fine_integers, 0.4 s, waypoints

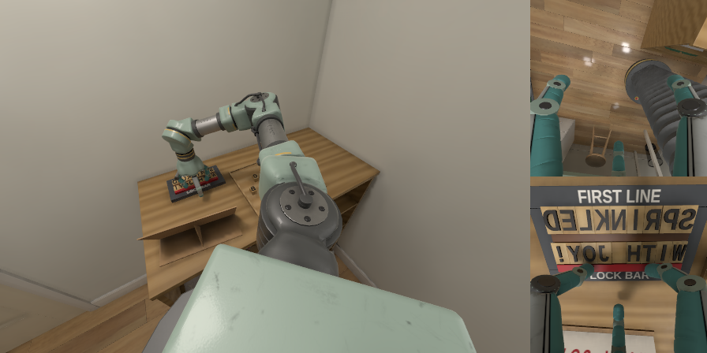R 448 -486 891, 2 -1 -100, -97 -26 -1, 81, tips 0 -48 146, 42 25 145, -42 24 147. L 421 162 1089, 0 0 -100, 0 -100 0, 142, tips 0 82 147, 71 -41 147, -71 -41 147. Base. Head -74 43. Camera 45 -79 1412, 20 -70 -68, -96 -27 0
44814,-48593,89069,24944,-19091,333,8131,0,-4772,14609,4250,2542,14517,-4220,2436,14662,42113,16220,108897,31415,9,-1,14210,0,8201,14657,7109,-4105,14653,-7109,-4105,14653,0,0,0,-12924,7514

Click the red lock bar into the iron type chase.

44606,-48487,87111,24992,-19057,57,8254,0,-5005,14688,4248,2408,14727,-4264,2448,14664,42230,16244,108842,31420,8,-14,14210,0,8202,14656,7109,-4105,14653,-7108,-4105,14653,8,11,4,-12918,7513
